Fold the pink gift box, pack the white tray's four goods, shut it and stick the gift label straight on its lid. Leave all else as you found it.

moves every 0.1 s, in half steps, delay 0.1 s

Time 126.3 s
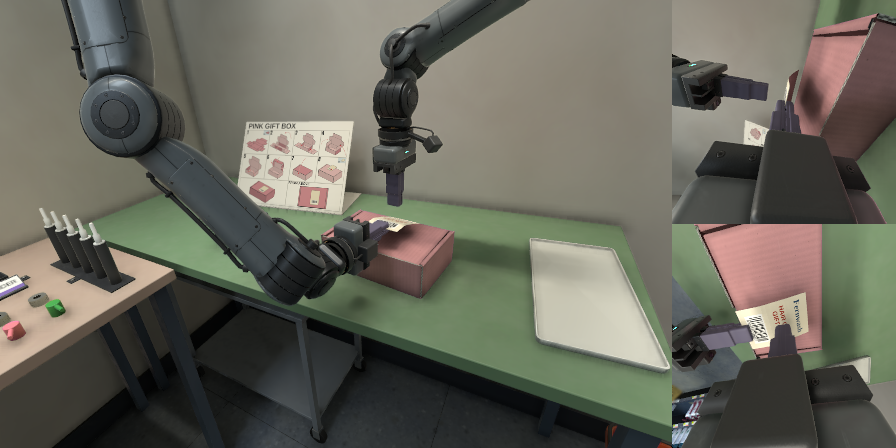C526 R528575420500600500561500580000e585471389 L520582407563505577497600496000e434515363

R515526517 L502518501495500504500
R511532512 L502516501495500504500
R505536508 L500518500492500505500
R503538502 L500518500492500505500
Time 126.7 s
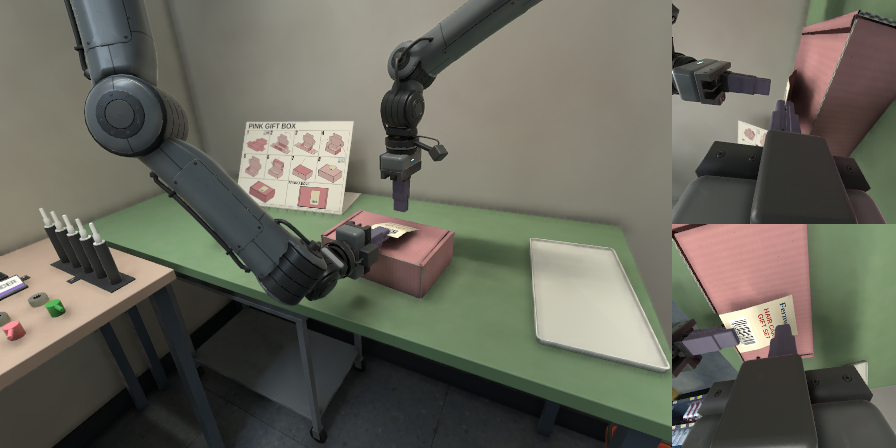C526 R532581424500600500561500580000e584473389 L520586408563510577494600492000e435515364

R502538501 L500514500
R500542500
R500536500
R498526499
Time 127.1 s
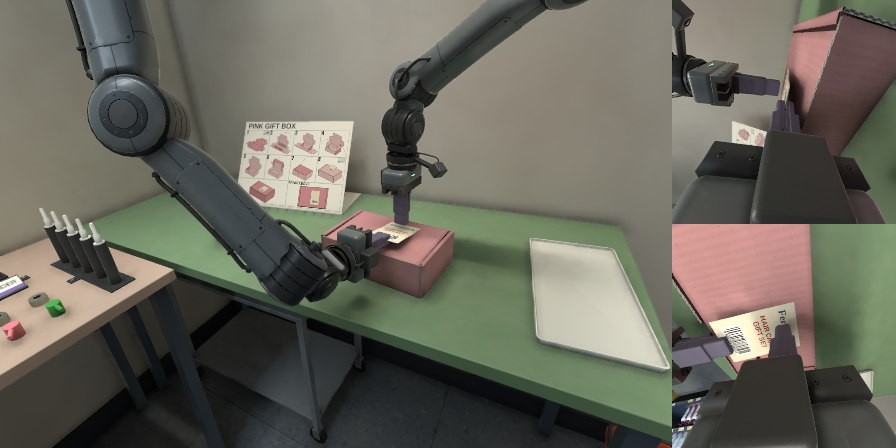C526 R532590424500600500561500580000e581477388 L520588408563514577492599489000e436515364

R500514500 L500500500499500502510
L500500500499500502508
hold
hold
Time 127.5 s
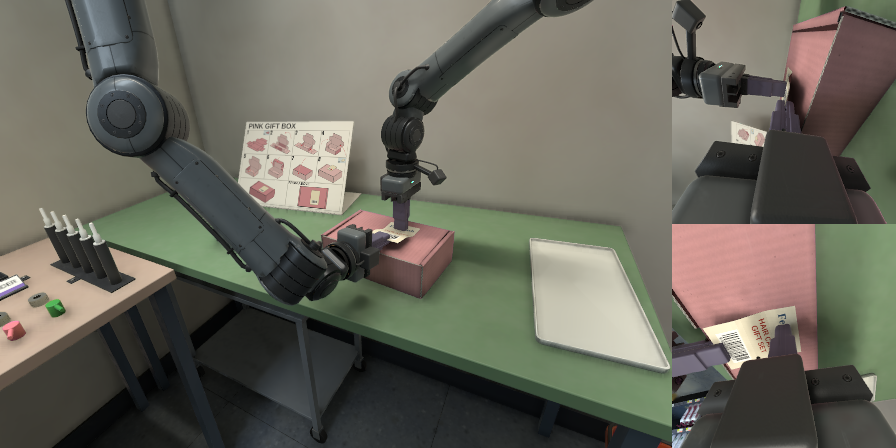C526 R532592424500600500560500580000e579479388 L520588408563514577491599489005e435515364

L490498489
L477494473
L465490458e469498485
L460486448
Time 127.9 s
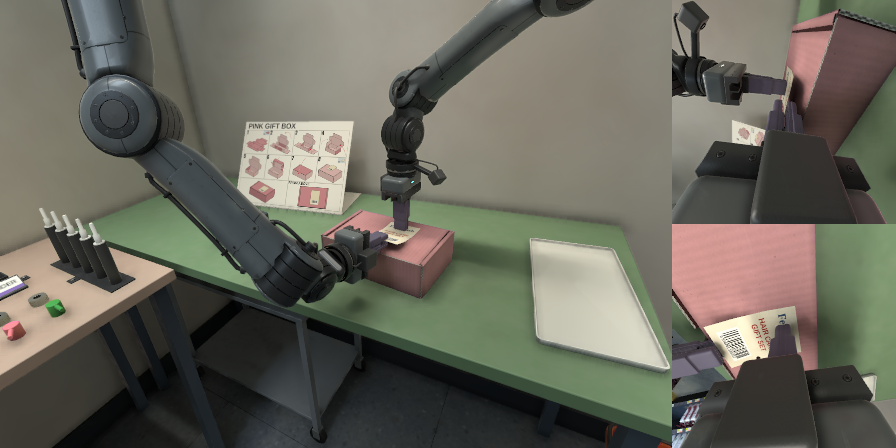C526 R532592424500600500560500580000e579479388 L518588405563515577491599489007e433514363

R499502497500500500536 L455480445
R498486496 L452472441
R491478487e509486504 L459470450
R484482478 L474472467
